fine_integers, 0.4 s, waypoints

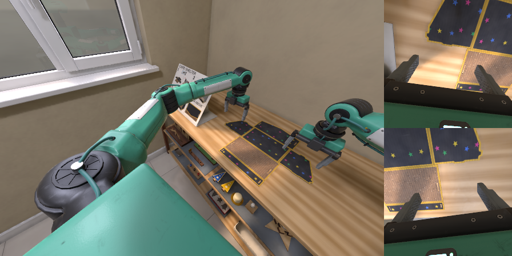R 627 -80 920, 0 4 -100, -13 -99 -4, 110. L 726 255 906, -1 -7 -100, -21 -98 7, 110. Base. Camera 120 55 1342, 56 48 -68, 65 -76 0
62723,-7990,91993,-30986,2068,52,11000,72629,25464,90598,30540,-3192,-76,11000,0,0,0

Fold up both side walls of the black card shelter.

65275,-13313,84402,-30688,3273,-99,11000,74843,26971,84311,30579,-3293,-4,11000,-2,-2,-2
